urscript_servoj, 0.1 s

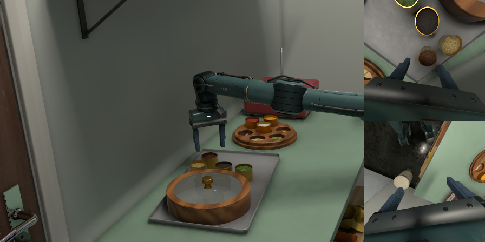R joints 137 3 -105 68 -42 98 -118, 415 31 290, 0 0 -100, 0 100 0, 110. L joints -22 104 12 58 107 -88 -28, 356 683 76, 1 -1 -100, 1 100 -1, 70. Torso joints 265. Base. Camera -1096 1052 705, 92 -18 -34, -22 -97 -8
servoj([2.3883, 0.0466, -1.8355, 1.1891, -0.7410, 1.7068, -2.0543]) # right
rq_move(0) # right
servoj([-0.3803, 1.8190, 0.2144, 1.0210, 1.8676, -1.5426, -0.4894]) # left
rq_move(92) # left
set_torso([0.265])
set_base([0.000, 0.000, 0.0000])

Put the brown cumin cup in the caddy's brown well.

servoj([-0.3438, 1.7997, 0.1972, 1.0120, 1.8345, -1.5548, -0.5316]) # left
set_base([0.000, 0.000, 0.0001])
